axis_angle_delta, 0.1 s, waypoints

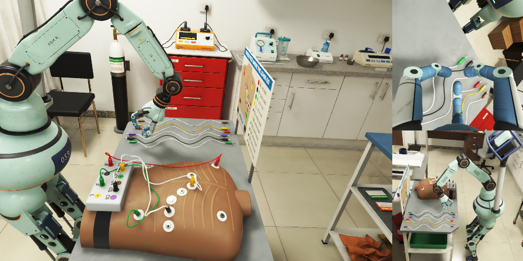R 363 105 70, -49 2 -87, -38 89 24, 26, tips 0 -21 132, 18 11 132, -18 10 132. Base. Camera 538 -828 631, 5 86 -50, 100 -2 6

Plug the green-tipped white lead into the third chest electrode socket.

position: -1.9 0.9 -3.2; rotation: -0.36 -0.80 -0.49 0.8; thumb: 0.0 0.0 0.1; index: 0.0 0.0 0.0; middle: 0.0 0.0 0.0
base: 0.0 0.1 0.0
